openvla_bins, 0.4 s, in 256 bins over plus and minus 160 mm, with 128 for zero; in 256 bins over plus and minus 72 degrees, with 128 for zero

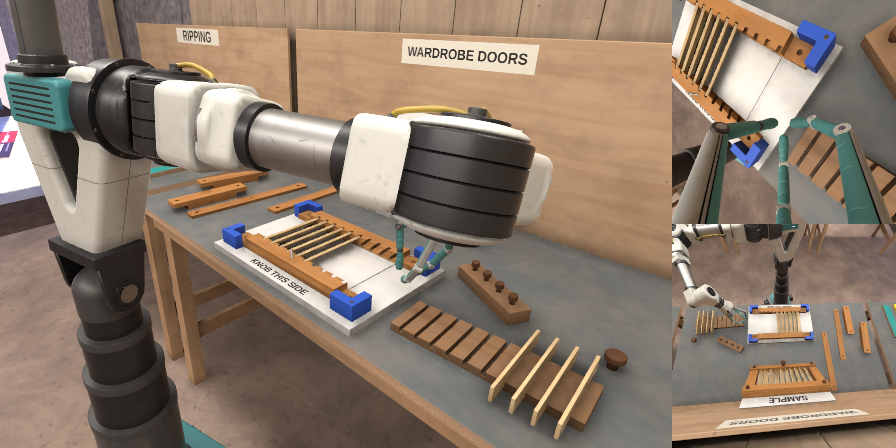R 142 95 896, -31 69 66, 65 66 -39, 21, tips 0 -17 199, 14 9 200, -15 8 199. Base. Camera 549, 0 -91 -42

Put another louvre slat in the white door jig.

183 156 69 115 133 115 32 128 128 128 128 128 128 128 128 128 128 128 128
